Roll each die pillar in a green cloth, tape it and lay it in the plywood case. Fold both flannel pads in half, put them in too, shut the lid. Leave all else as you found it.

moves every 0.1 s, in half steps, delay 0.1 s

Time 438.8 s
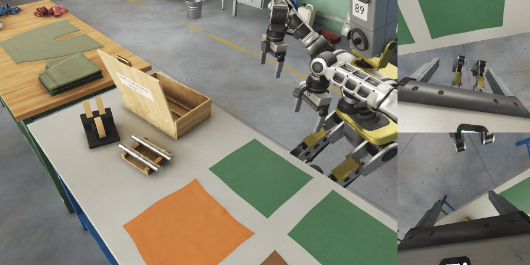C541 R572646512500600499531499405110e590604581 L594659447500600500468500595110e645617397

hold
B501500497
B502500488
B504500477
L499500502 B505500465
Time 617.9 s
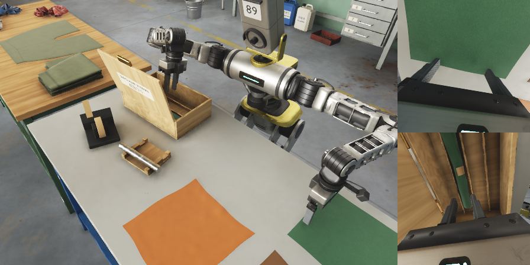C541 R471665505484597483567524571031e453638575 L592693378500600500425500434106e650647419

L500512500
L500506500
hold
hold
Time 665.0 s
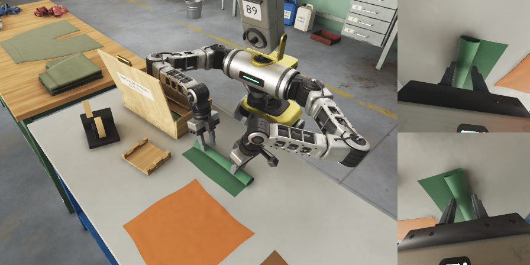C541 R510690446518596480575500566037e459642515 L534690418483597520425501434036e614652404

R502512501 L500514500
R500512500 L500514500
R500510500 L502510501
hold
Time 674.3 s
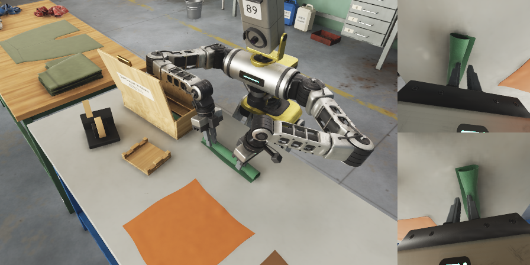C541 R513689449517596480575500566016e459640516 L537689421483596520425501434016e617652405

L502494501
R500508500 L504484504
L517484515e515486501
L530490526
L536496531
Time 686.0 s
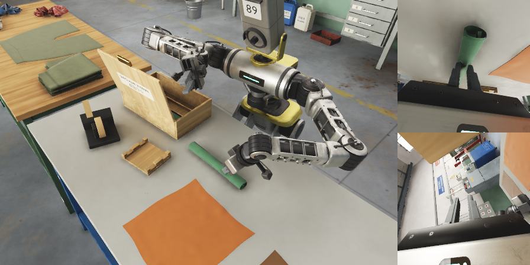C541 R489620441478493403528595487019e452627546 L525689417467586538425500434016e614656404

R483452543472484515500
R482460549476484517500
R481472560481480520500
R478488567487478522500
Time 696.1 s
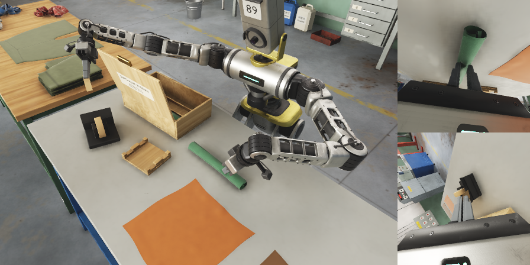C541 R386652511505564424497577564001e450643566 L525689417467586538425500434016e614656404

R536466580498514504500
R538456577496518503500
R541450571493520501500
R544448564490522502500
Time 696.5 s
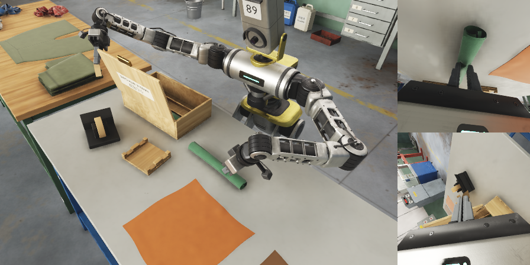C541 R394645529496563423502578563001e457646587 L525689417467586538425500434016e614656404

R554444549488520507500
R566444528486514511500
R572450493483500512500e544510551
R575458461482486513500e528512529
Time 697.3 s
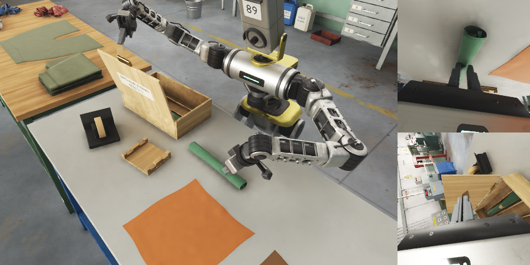C541 R422626530490542410493590543001e474650609 L525689417467586538425500434016e614656404

R560486451474476489500e507506508
R554486458473480487500e510506507
R551486460474482485500e506508505
R548484461473484482500
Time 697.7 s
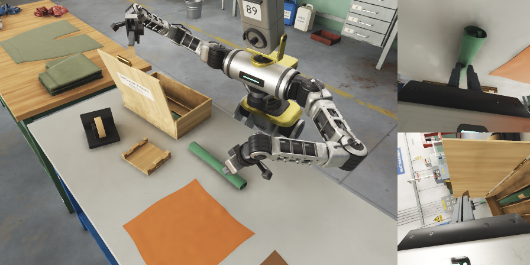C541 R435623519508524403494597524001e476651611 L525689417467586538425500434016e614657404

R540484464474488480500
R536482464473492478500
R531480460474498476500
R528480453476504477500
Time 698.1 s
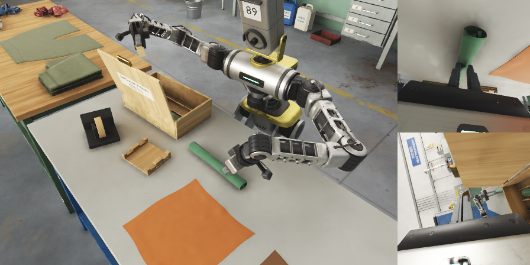C541 R445620511519503402507600504001e477652612 L525689417467586538425500434016e613657404

R533480438479506483500
R542478425482508487500
R550480418485506490500
R555482420487502491500
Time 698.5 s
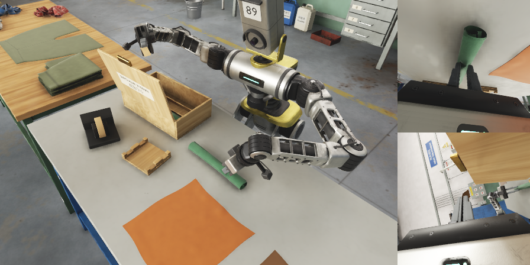C541 R452615498514485402520597488001e475652610 L525689417467586538425500434016e613657404

R558484424490500493500
R563486426490500493500
R567488428490500493500e455482447
R568488431491500491500e456472440 Le503494499
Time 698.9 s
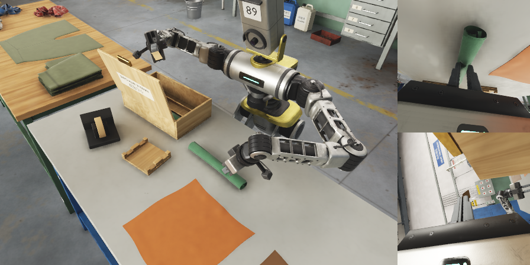C541 R465612481513476404526594480001e466650601 L525689417467586538425500434016e613657404

R568490431493500488500e459462430
R565494427495502484500
R549504419499508479500
R534518414506512474500
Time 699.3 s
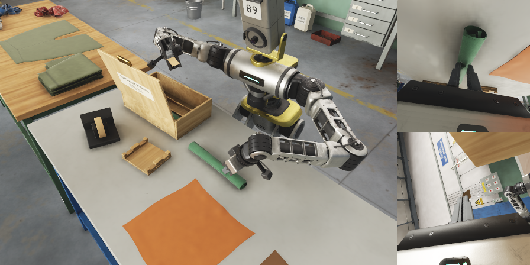C541 R479610466510469405534590475001e457643586 L525689417467586538425500434016e614657404

R525534414515514474500
R521548417522514478500
R522560424526514484500e499454403
R525566432529514487500e507454410
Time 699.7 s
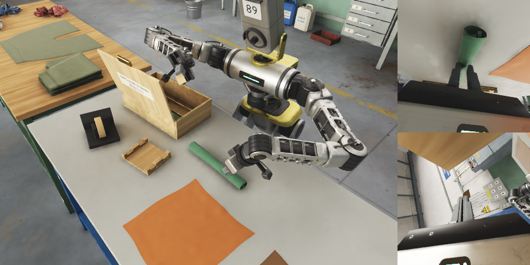C541 R485615450498476403546586478001e451633563 L525689417467586538425500434016e614657404

R524568443531512491500e516456419
R525570450534512494500
R525570459532514498500
R524570465533514501500
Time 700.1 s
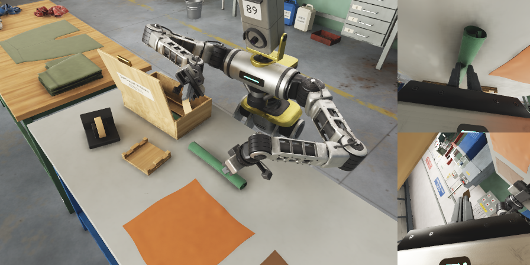C541 R491631435486502401552585494001e454623545 L525689417467586538425500434016e614657404

R523568471532514503500
R525566477531514504500e537466434
R527562482531516504500
R528560489530516506500
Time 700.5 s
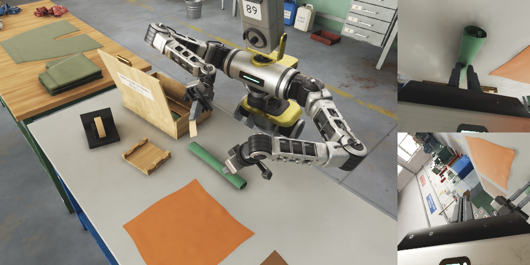C541 R497646428476524406551586509001e460617529 L525689417467586538425500434016e614657404

R529556495530516508500
R532552498530518508500
R531546500530520508500
R530542502527520509500e561486443
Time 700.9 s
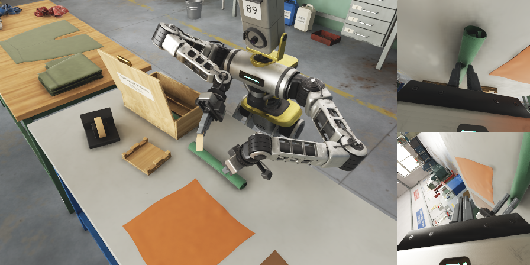C541 R503658427462542418549585521001e471612515 L525689417467586538425500434016e614657404

R529538505526520511500
R527534509526522511500
R528528512526522511500
R529526514526522511500
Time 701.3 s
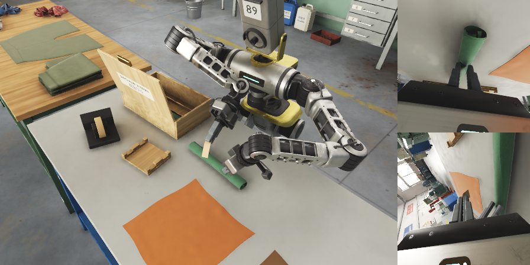C541 R509667428447554435547583531001e484611503 L525689417467586538425500434016e613657404

R531526518524522510500
R534524521524522510500
R530516520521518508500e558502473
R523510516515512505500e547494485
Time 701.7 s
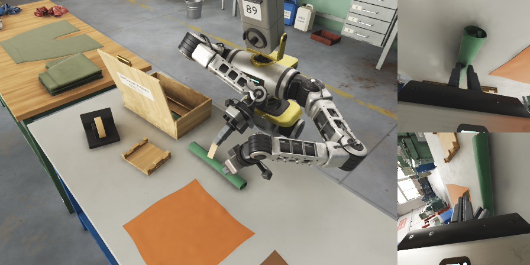C541 R516672432433560455546580538001e497613494 L525689417467586538425500434016e613657404

R512506508
R504504502502502501500
hold
hold
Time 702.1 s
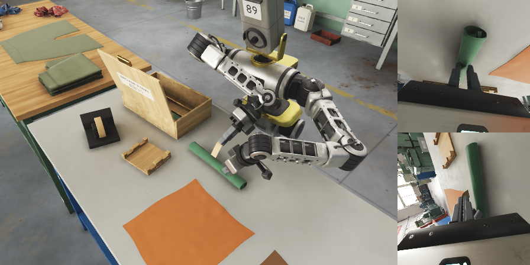C541 R519673434430561463546579541001e504612492 L525689417467586538425500434016e614657404

hold
R496506498
R496512496
R494518495
R495520493
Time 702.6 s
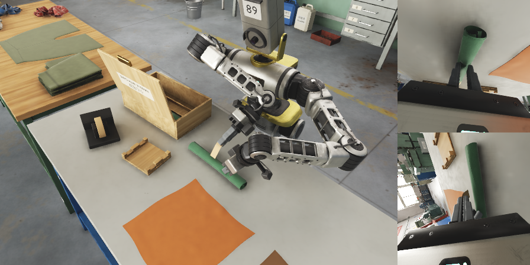C541 R519675433429561464546579541001e504613491 L525689417467586538425500434016e614657404

R497518496
R500512500
R502510501
R504508502
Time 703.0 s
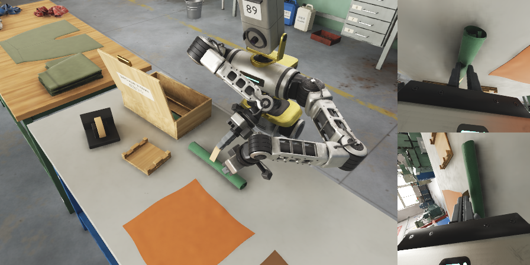C541 R518678433429560463546579541001e503615490 L525689417467586538425500434016e614657404

R504508504
R506508505
R508508506
R508508506
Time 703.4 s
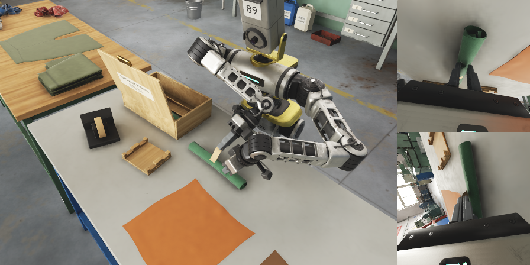C541 R519680433429561463546579541001e504615490 L525689417467586538425500434016e614657404

R506510505
R506512505
R506512505
R504512504
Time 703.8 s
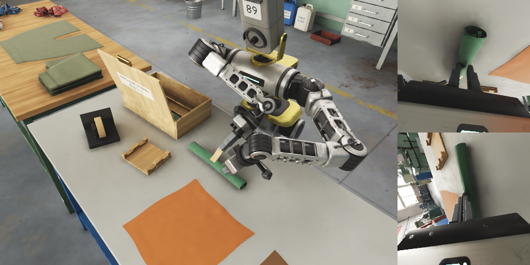C541 R521682435429561463546579541001e505616489 L525689417467586538425500434016e614657404

R504514504
R504516504
R504516502
R500514500
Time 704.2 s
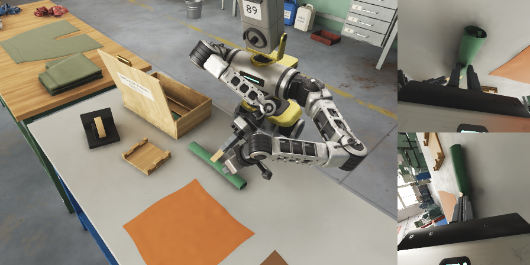C541 R522685436429560463546579541001e506618488 L525689417467586538425500434016e614657404

R500512500
R500512500
R500510500
R500508500
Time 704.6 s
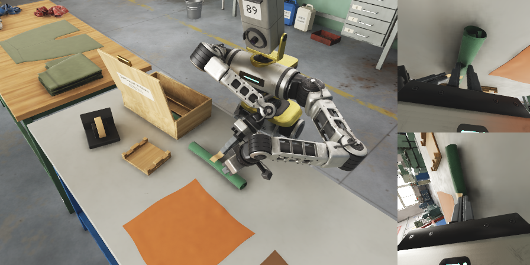C541 R522688436429560463546579541001e506619487 L525689417467586538425500434016e614657404

hold
hold
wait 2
R500500500500500500510
R500500500500500500505
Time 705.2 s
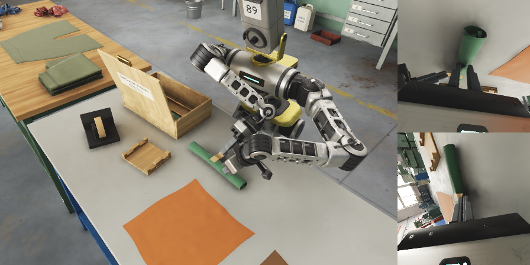C541 R522689436429561463546579541001e506620487 L525689417467586538425500434016e614657404

R500500500500500500504
R502500501
R505498503500500500509
R511494505
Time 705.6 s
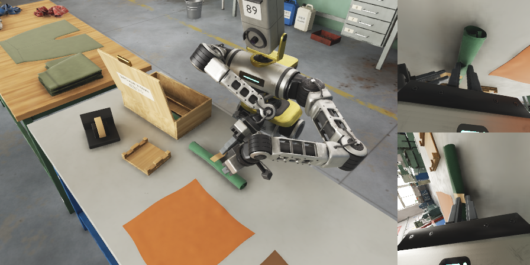C541 R522688436429560463546579541010e506620487 L525689417467586538425500434016e614657404

R516488508e499506497
R522480511e497508496
R520476510501500494500
R515474505499500484500
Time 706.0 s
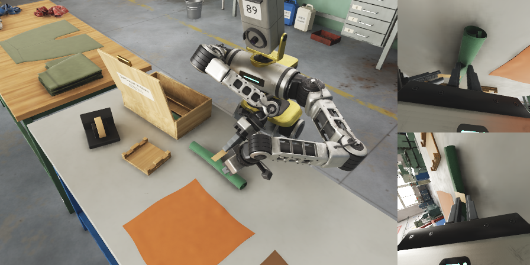C541 R525686438429561463546579541012e506620486 L525689417467586538425500434016e614657404

R508470502499502475503
R506466501500502469500
R507472499502500465503
R505484498503498466500
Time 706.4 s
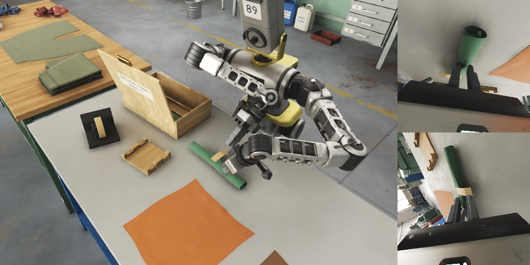C541 R528679439440572464559570540015e499618489 L525689417467586538425500434016e614657404

R499496497508496466500
R491502496511492468500
R480506490514490471500
R473506487514488471500
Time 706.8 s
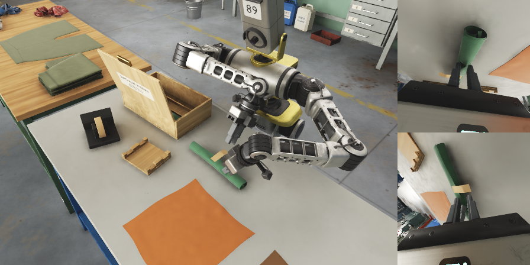C541 R528677438462586466573551546016e488621494 L525689417467586538425500434016e614657404

R471506486515488470500
R473504487515490470500
R477504488514490471500
R483506489513490473500
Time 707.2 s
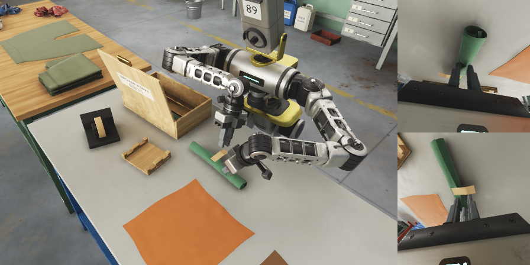C541 R522678436484595474578528556016e477628498 L525689417467586538425500434016e614657404

R488510492512490477500
R492516494511492478500
R494516495509494482500
R497516496507494486500
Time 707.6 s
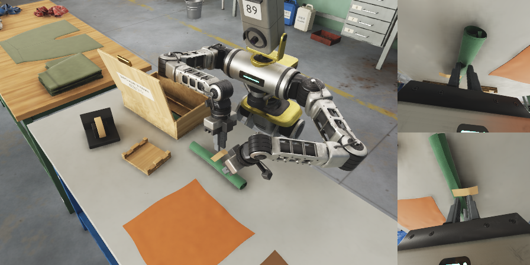C541 R519681434504598483577508564016e473635499 L525689417467586538425500434016e614657404

R499510497504496491500
R498504499
R500502500
hold
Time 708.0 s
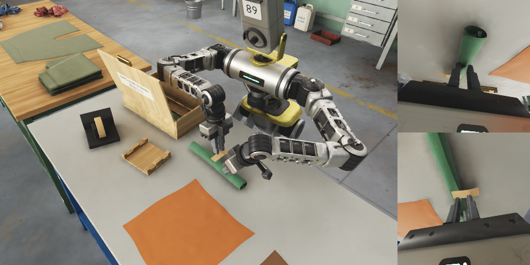C541 R519683433512598486575500566016e472638499 L525689417467586538425500434016e614657404

hold
R503504499502500501500
R503510499504500502500
R504516497504500504500
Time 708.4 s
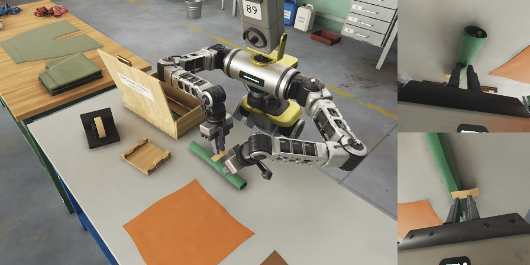C541 R519683433511599487575500566016e472639499 L525689417467586538425500434016e614657404

R504518497504500504500e512496490
R502516496504500504500
R501514498504500504500
R500514500
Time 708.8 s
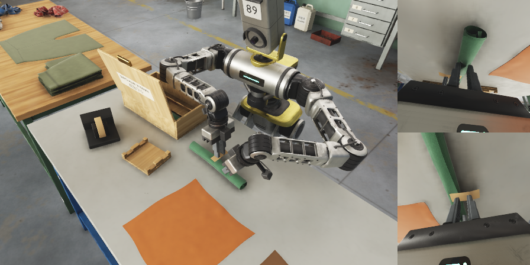C541 R520687433508599490575500566016e474638497 L525689417467586538425500434016e614657404

R500510500
R500508500
R500508500
hold
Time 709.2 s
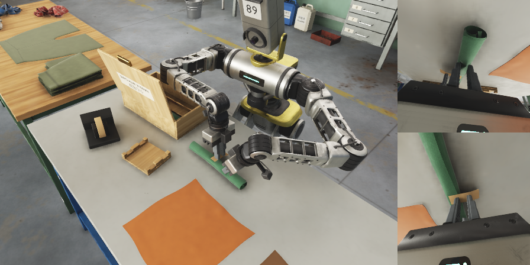C541 R520689433507599491575500566016e475639497 L525689417467586538425500434016e614657404

hold
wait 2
L499498497
L499492497
L502484496
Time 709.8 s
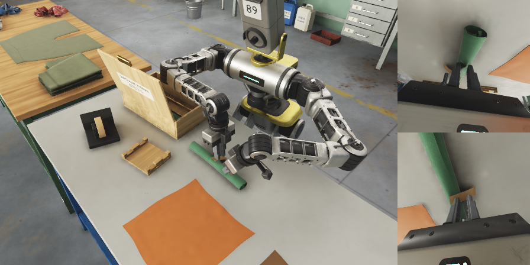C541 R520689433507599491575500566016e475639497 L525688417467586538425501434016e613657404

L505478494
L509476491
L510476485498500499511
L513474464494500495500
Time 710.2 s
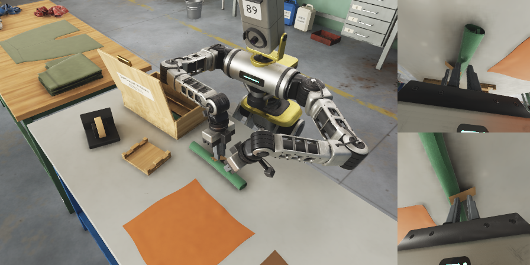C541 R520689433507599491575500566016e475639497 L527684415467586538425500434021e614655404

L517472439489500490510
L517474417487500489500
L512480403487500489516
L503490403480500490500
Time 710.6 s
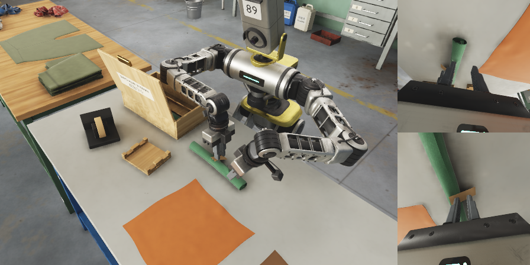C541 R520689433507599491575500566016e475639497 L530678401473591531425500434050e611651404

L494498408475498492518
L487502409470498492500
L480502410468498493509
L478502427471498495500
